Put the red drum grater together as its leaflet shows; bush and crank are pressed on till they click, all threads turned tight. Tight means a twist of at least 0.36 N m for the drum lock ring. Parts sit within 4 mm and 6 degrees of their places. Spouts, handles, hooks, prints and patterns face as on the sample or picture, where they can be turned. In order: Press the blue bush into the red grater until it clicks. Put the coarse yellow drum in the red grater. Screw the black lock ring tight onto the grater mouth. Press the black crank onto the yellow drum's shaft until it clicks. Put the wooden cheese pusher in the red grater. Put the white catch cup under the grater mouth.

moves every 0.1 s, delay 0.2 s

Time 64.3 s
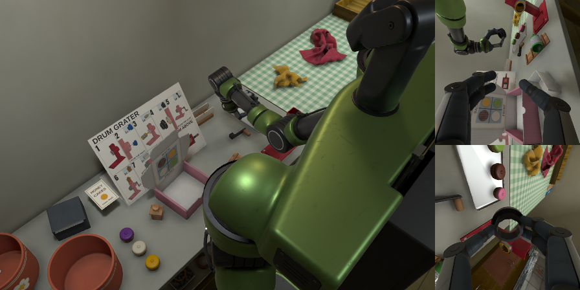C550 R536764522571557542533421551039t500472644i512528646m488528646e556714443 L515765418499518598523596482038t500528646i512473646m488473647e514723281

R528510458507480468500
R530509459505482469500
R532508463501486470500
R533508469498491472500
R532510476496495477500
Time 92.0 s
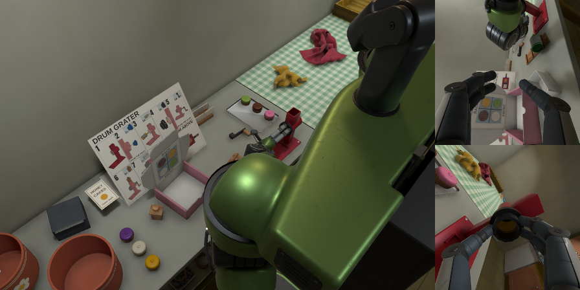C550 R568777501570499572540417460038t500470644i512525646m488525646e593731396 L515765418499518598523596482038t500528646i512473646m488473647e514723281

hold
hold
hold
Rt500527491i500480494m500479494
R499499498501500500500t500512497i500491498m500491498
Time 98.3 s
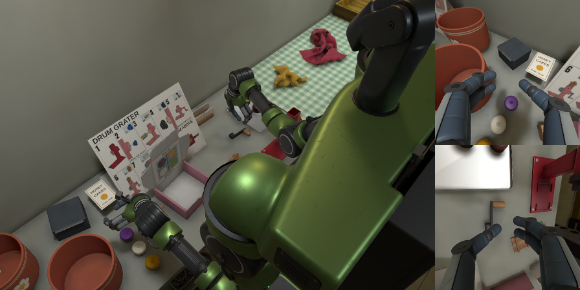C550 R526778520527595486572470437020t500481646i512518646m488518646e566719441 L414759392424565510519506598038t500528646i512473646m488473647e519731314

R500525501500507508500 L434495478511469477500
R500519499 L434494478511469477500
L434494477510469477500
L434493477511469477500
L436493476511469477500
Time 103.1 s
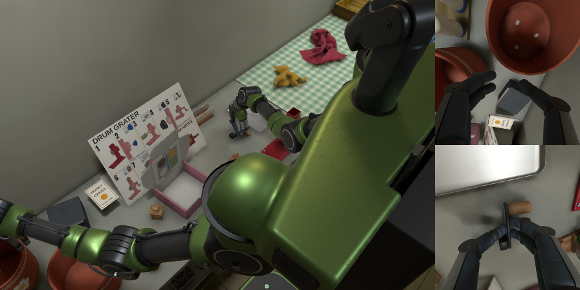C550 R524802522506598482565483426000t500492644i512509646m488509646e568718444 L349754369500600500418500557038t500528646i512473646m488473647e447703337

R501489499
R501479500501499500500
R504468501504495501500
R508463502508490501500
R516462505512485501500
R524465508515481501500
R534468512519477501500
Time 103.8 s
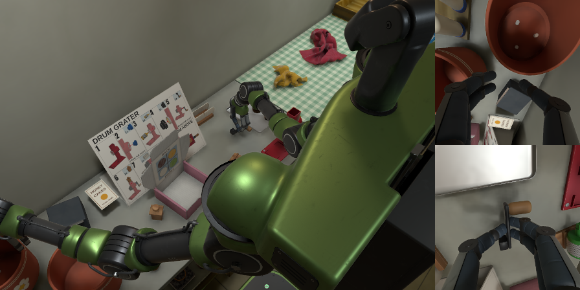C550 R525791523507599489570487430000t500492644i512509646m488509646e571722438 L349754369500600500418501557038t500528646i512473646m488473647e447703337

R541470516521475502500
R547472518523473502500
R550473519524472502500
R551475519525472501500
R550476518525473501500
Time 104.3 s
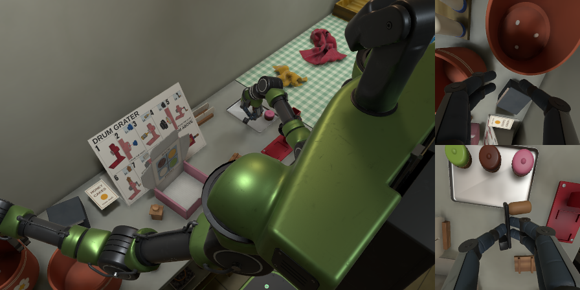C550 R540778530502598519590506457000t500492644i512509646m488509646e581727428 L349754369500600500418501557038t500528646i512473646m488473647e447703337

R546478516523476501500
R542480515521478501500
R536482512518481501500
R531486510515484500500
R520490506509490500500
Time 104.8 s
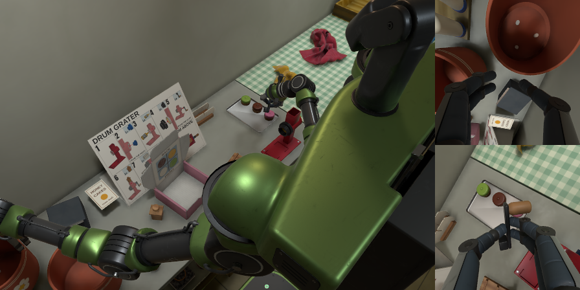C550 R558769537489587547598516494000t500492644i512509646m488509646e587728424 L349754369500600500418500557038t500528646i512473646m488473647e447703337

Rt500526484m500476487
hold
hold
hold
B499498500
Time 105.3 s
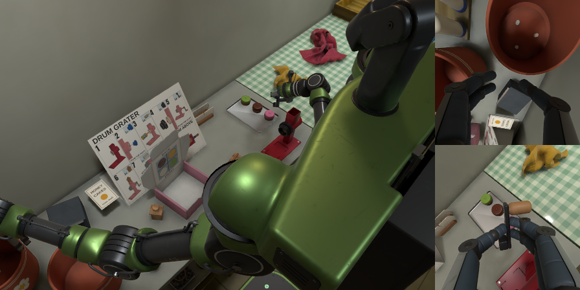C550 R566765540481580556598516510000t500492644i512509646m488509646e590728425 L349754369500600500418500557038t500528646i512473646m488473647e447703337

B496491500
B491480500
L504497500 B486470500
R506502502500500501500 B481461500
B477453500
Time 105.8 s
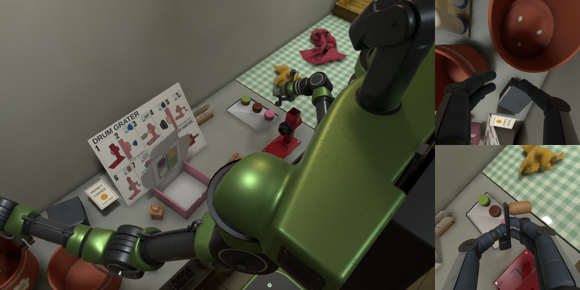C550 R572765543481580556598516510000t500492644i512509646m488509646e597728427 L355755371501600500418501557038t500528646i512473646m488473647e455703340

B475446500
B473441500
B472439500
B471438500
B471439500
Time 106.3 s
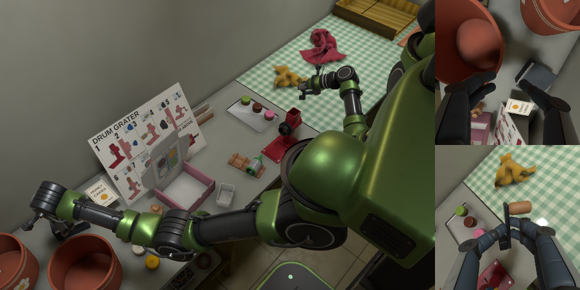C550 R599765553481580557598516510000t500492644i512509646m488509646e620728436 L382754382500600500418501557038t500528646i512473646m488473647e477703349

R501499499 B472442500
B475446500
B478452500
B481460501
B485469500
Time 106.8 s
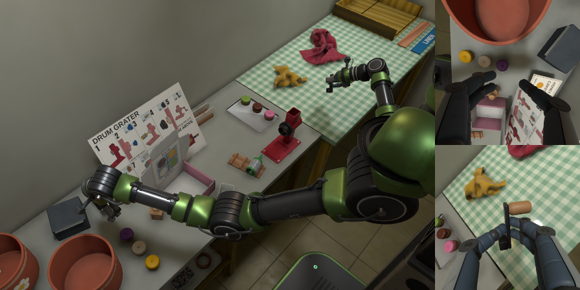C550 R634765567480580556598517510000t500492644i512509646m488509646e657728451 L417754395500600499418500557038t500528646i512473646m488473647e514703363

B490479500
B495489500
hold
Rt500525485i500476487
hold
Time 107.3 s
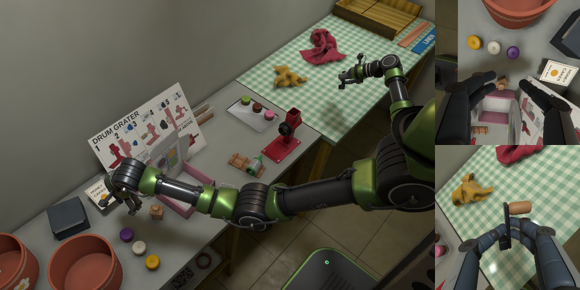C550 R644765571480580556598517510000t500492644i512509646m488509646e667728455 L427754399500600499418500557038t500528646i512473646m488473647e524702367

hold
hold
hold
hold
hold
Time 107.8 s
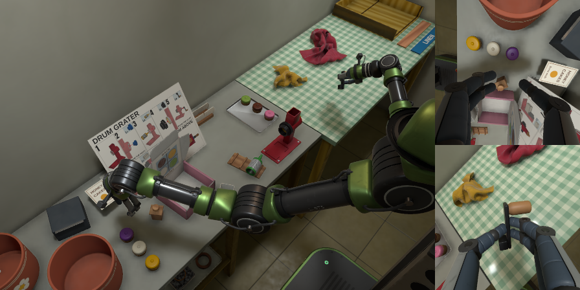C550 R643765571481580556598516510000t500492644i512509646m488509646e667728455 L426754399500600500418500557038t500528646i512473646m488473647e524703367

hold
R494501491503497500500
R488503481506493500500
R480506470510488501500
R474507462513485501500
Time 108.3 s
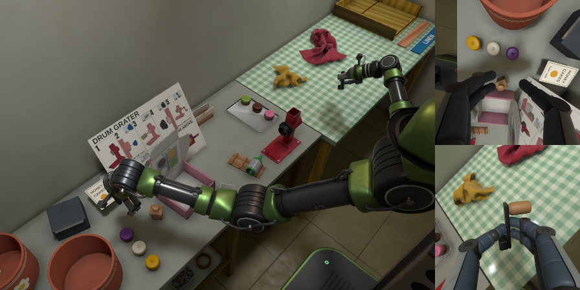C550 R642765569480579557598516512000t500492644i512509646m488509646e667728454 L426754399500600500418501557038t500528646i512473646m488473647e524703367

R467509453516481501500
R462510447519479501500
R459512443520477501500
R458512444520477502500
R459512449519478502500t500525486m500475486
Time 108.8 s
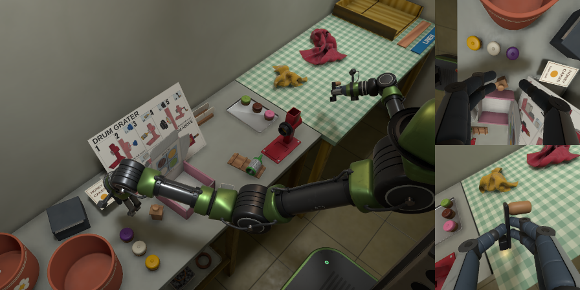C550 R627769549461564567590510542000t500492644i512509646m488509646e666731433 L426754399500600500418501557038t500528646i512473646m488473647e524703367

R460512457517480502500
R462512469514484501500
R465512480511487501500
R470510490507492500500
R476508496
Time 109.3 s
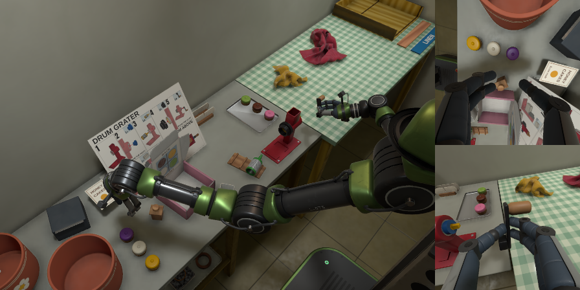C550 R609774532442546567575499566000t500492644i512509646m488509646e667731423 L426754399500600500418500557038t500528646i512473646m488473647e524703367

R486505498501498500500
R494502499
hold
hold
R501499500
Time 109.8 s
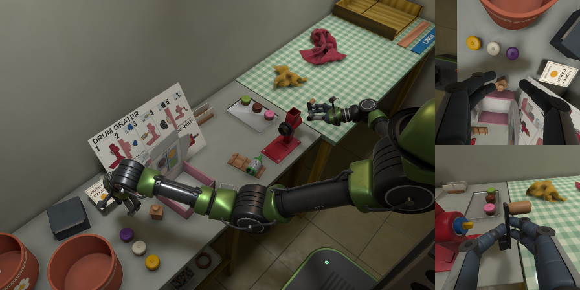C550 R603776531439544566572496569000t500492644i512509646m488509646e667731424 L426754399500600500418500557038t500528646i512473646m488473647e524703367

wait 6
R502500500
hold
hold
hold
R497495498502500502500
R492490497505500504500
R485485495508501507500
R482482495509501509500
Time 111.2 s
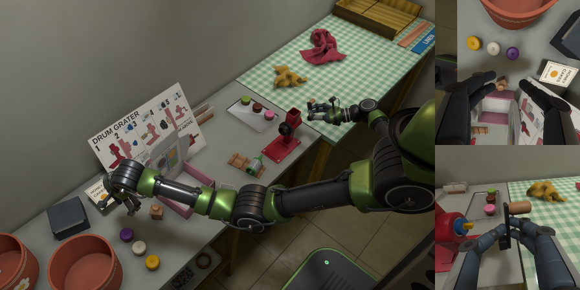C550 R602775530438542566572497569000t500492644i512509646m488509646e667731423 L426754399500600500418501557038t500528646i512473646m488473647e524703367

R481483493509500509500
R483485493508500507500
R487491492
R491495492
R494498493500500500500
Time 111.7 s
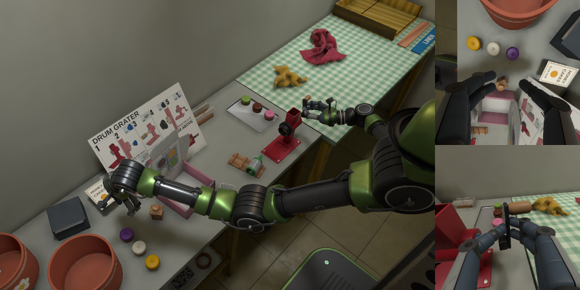C550 R594769528435528571573496568000t500492644i512509646m488509646e669731421 L426754399500600500418501557038t500528646i512473646m488473647e524703367

R496498496498500499500
R497499498496500497500
R497499500495499495500
R498499501494499494500
R498499502494500494500
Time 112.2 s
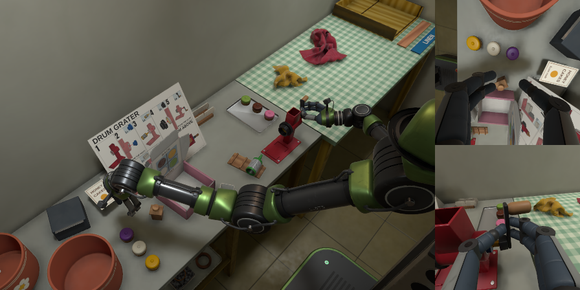C550 R591768526436532570573496568000t500492644i512509646m488509646e670731420 L426754399500600500418500557038t500528646i512473646m488473647e524703367

R499499501493500493500
R498499501493500493500
R498499500495500495500
R499500500496500496500
hold
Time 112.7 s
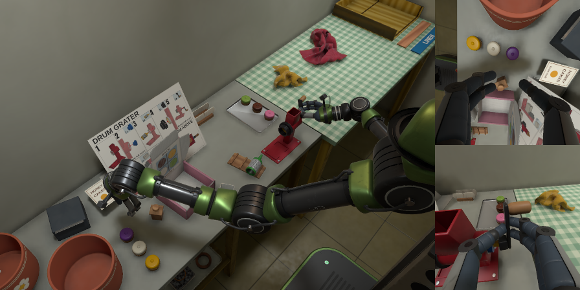C550 R590768527439544566572496569000t500492644i512509646m488509646e669731422 L426754399500600500418500557038t500528646i512473646m488473647e524703367

hold
R501499499500500500500
hold
hold
R501500500
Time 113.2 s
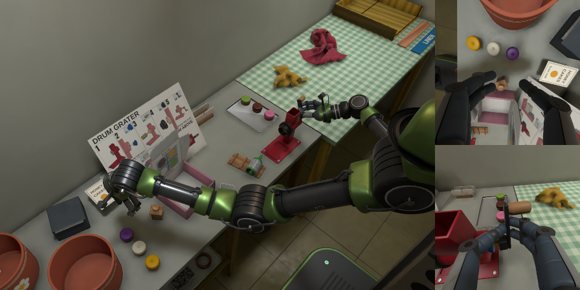C550 R590768526440546566572495569000t500492644i512509646m488509646e669731423 L426754399500600500418500557038t500528646i512473646m488473647e524703367

hold
R499500501496500497500
R497499502491500491500
R496499504487500487500
R496500505485500485500
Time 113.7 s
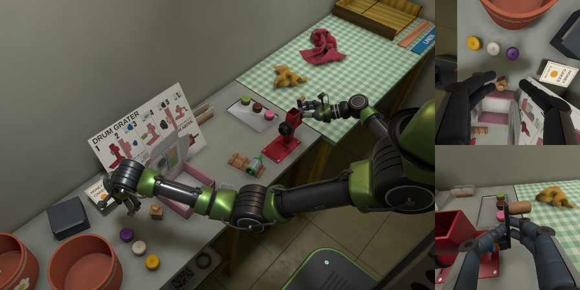C550 R590769527441549564572496569000t500492644i512509646m488509646e669731423 L426754399500600500418500557038t500528646i512473646m488473647e524703367

R496501505485500484500
R496501505485500484500
R496501505485500484500
R497502505484500484500
R496502505484500484500
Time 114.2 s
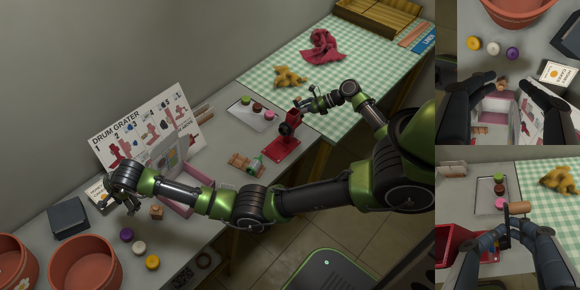C550 R588770528457575550571494570000t500492644i512509646m488509646e663731436 L426754399500600500418500557038t500528646i512473646m488473647e524703367

R496503505484500484500
R496503504485500484500
R497503504485500484500
R497504504485500484500
R497504504484500484500
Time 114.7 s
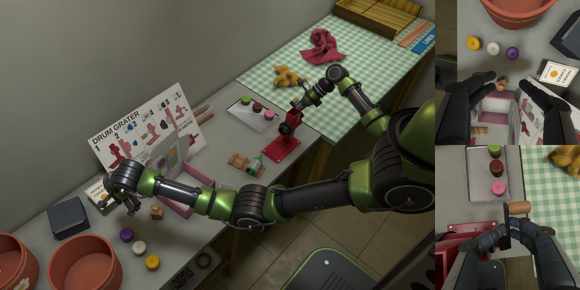C550 R586772530477592530569493572000t500492644i512509646m488509646e654728451 L426754399500600500418500557038t500528646i512473646m488473647e524703367

R497505503485501483500
R497504503486501483500
R498505502487501482500
R498505502488500482500
R498503500492500484500
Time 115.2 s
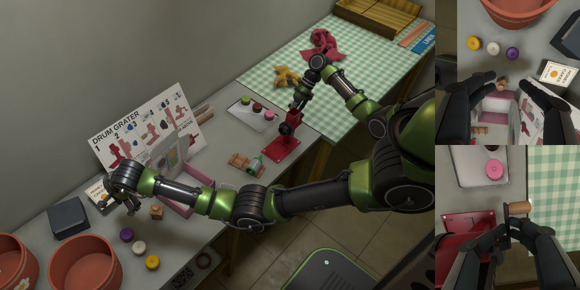C550 R585774531502600510568492573000t500492644i512509646m488509646e643721466 L426754399500600500418500557038t500528646i512473646m488473647e525703367

R498500499498500489500t500524487m500475485
R498499496502500493500
R497498495504500496500
R496499494
R496499495502500499500
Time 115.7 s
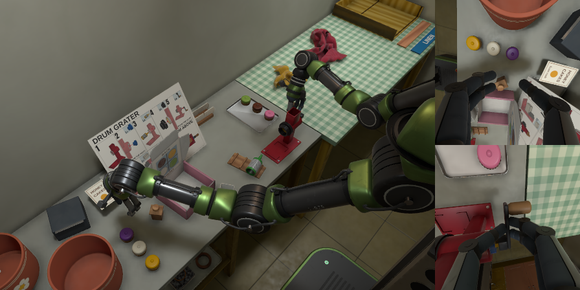C550 R584775530519598505566484573000t500491645i512509646m488508646e637717470 L426754399500600500418501557038t500528646i512473646m488473647e525703367

R496499495
R495499493
R494499492
R493499491
R494499491i500475486m500472484
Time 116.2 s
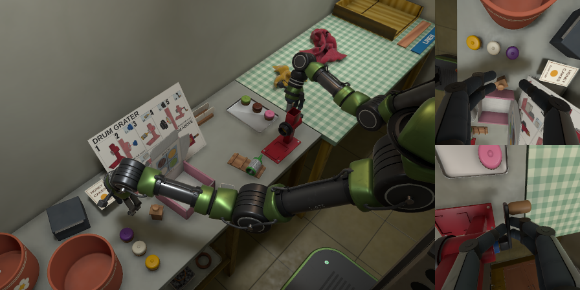C550 R583775530520598507566482573000t500492644i512509646m488510646e636718469 L427754399500600499418501557038t500528646i512473646m488473647e525703367

R495499492
Rt500525483i500476488m500474488
hold
hold
hold
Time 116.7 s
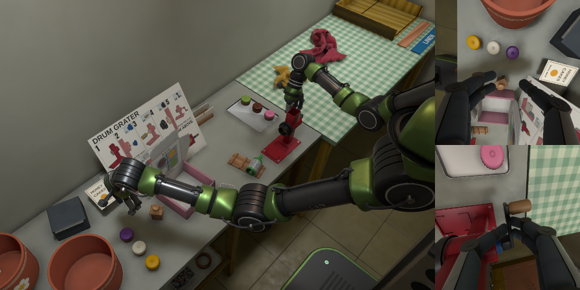C550 R582775529520598507566481573000t500495643i512511647m488512647e636718469 L427754400500600499418500557038t500528646i512473646m488473647e525703367

R499499497
R503499500
R506499503
R507499505
R506499505
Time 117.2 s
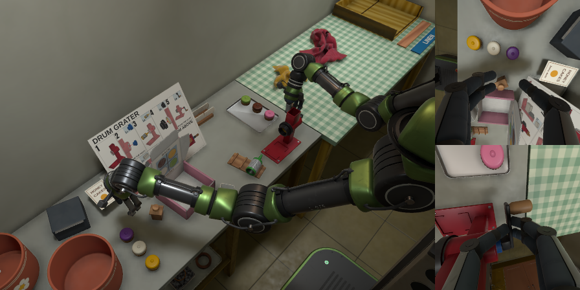C550 R583775529520598507566481573000t500494643i512511647m488511647e636718469 L426754399500600500418500557038t500528646i512473646m488473647e525703367

R505499504i500476488m500476488
hold
hold
hold
Ri500478488m500479489
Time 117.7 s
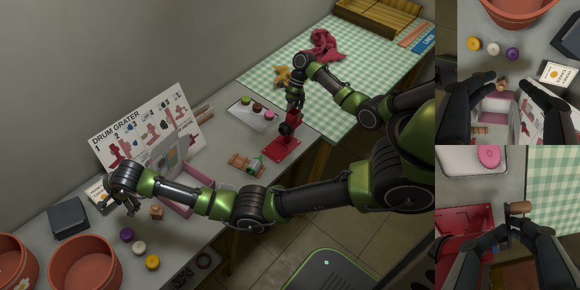C550 R584775530520598507566482573000t500493644i512510647m488509647e636717470 L426755399500600500418501557038t500528646i512473646m488473647e525703367

R502499501
R501499500
R500500499t500514493i500488495m500489495
Rt500499500i500499500m500499500
Rt500498500i500501500m500501500
Rt500497500i500502500m500502500
Rt500497500i500504500m500503500
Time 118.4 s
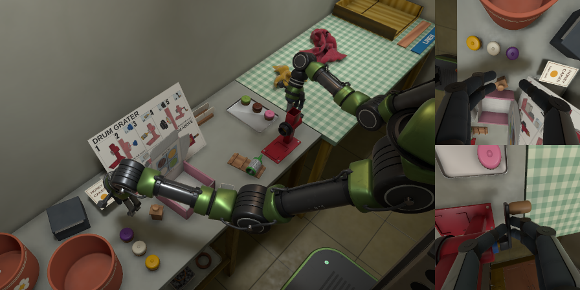C550 R584775530520598507566482573003t500491644i512511647m488511647e636717470 L426754399500600500418500557038t500528646i512473646m488473647e525703367

Rt500495500i500505499m500506499
Rt500494501m500505500
Rm500503500
Rt500497501i500501500
hold
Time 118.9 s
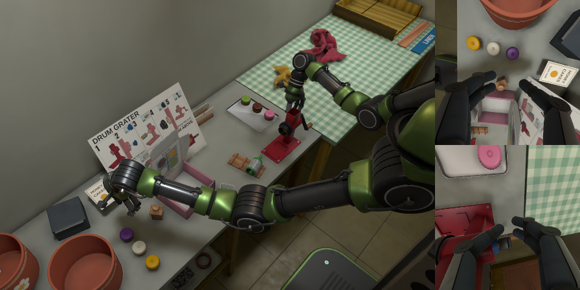C550 R583775530520598507566482573015t500484645i512516646m488516647e636717470 L426754399500600500418501557038t500528646i512473646m488473647e525703367

R501495500
R501487501
R500481501
R500479501
R500483501
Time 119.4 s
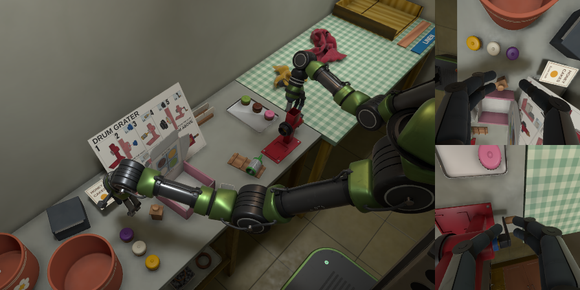C550 R583772530520598507566482573016t500483645i512517646m488517647e636717470 L426754399500600500418501557038t500528646i512473646m488473647e525703367

hold
R501495500
hold
hold
hold
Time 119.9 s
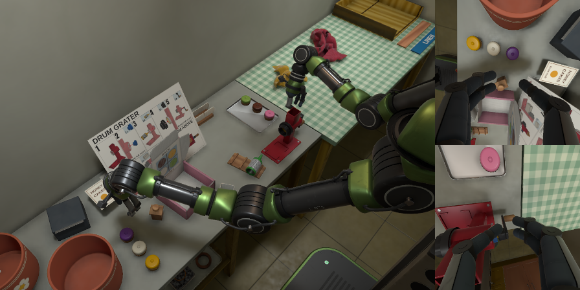C550 R583767531520598507566482573016t500483645i512517646m488517647e636717471 L426754399500600500418501557038t500528646i512473646m488473647e525703367

R504494504501500501500 L508505506
R507489509502501503500 L515511513500501500500
R510489514505502507500 L523520522501502500500
R513494518509503511500 L528524528
R520498522512502516500 L533528532501502500500
R528500526513500519500 L534530533
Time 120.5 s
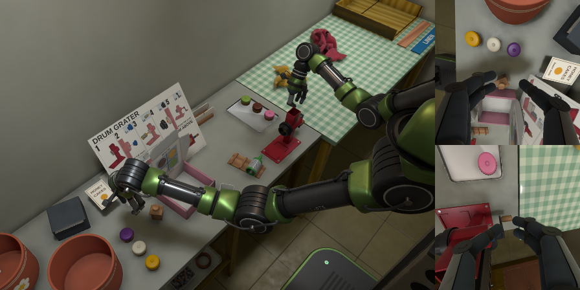C550 R584765533517598509567482572016t500483645i512517646m488517647e637717471 L430758402500600500418500558038t500528646i512473646m488473647e527705368

R534501528514497521500 L530530530500500500500
R536501527513496521500 L524530524500498500500
R534501524512495519500 L515527515
R529500520511496516500 L508524507500498500500
R519500513507497510500 L502515502
